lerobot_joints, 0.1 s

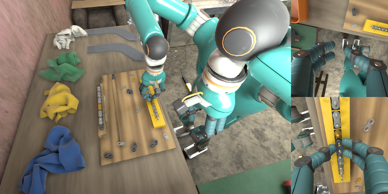R joints 149 51 -96 113 112 -75 98, 428 -17 51, 3 0 -100, 98 -18 3, 9, tips 0 -14 145, 12 12 146, -12 13 146. L joints 156 84 -84 109 -55 107 -27, 420 221 224, 0 0 -100, 0 -100 0, 16, tips 0 17 145, 12 -16 147, -12 -16 147. Torso joints 293. Base. Camera 601 334 550, -23 -57 -79, -93 38 1
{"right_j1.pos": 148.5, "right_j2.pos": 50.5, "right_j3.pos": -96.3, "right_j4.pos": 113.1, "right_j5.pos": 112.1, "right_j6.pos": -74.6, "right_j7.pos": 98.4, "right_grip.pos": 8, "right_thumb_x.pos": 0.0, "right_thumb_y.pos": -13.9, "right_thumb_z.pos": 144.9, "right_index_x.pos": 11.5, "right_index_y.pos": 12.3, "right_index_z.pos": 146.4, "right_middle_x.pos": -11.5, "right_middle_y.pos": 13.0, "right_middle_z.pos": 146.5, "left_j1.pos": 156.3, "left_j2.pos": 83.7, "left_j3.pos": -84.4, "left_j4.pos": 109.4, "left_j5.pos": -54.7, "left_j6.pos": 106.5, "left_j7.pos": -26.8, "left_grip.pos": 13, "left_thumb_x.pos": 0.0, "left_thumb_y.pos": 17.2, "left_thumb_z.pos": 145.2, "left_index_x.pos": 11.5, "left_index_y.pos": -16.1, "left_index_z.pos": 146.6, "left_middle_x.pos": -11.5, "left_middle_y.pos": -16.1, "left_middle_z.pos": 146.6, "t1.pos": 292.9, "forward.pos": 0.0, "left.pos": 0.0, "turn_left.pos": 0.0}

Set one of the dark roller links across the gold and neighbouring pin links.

{"right_j1.pos": 148.2, "right_j2.pos": 50.4, "right_j3.pos": -96.5, "right_j4.pos": 113.3, "right_j5.pos": 111.6, "right_j6.pos": -74.3, "right_j7.pos": 98.7, "right_grip.pos": 0, "right_thumb_x.pos": 0.0, "right_thumb_y.pos": -8.0, "right_thumb_z.pos": 142.9, "right_index_x.pos": 11.5, "right_index_y.pos": 6.5, "right_index_z.pos": 144.3, "right_middle_x.pos": -11.5, "right_middle_y.pos": 7.9, "right_middle_z.pos": 144.4, "left_j1.pos": 156.3, "left_j2.pos": 83.7, "left_j3.pos": -84.5, "left_j4.pos": 109.4, "left_j5.pos": -54.7, "left_j6.pos": 106.5, "left_j7.pos": -26.8, "left_grip.pos": 13, "left_thumb_x.pos": 0.0, "left_thumb_y.pos": 17.9, "left_thumb_z.pos": 145.4, "left_index_x.pos": 11.5, "left_index_y.pos": -16.4, "left_index_z.pos": 146.0, "left_middle_x.pos": -11.5, "left_middle_y.pos": -16.4, "left_middle_z.pos": 146.0, "t1.pos": 292.9, "forward.pos": 0.0, "left.pos": 0.0, "turn_left.pos": 0.0}
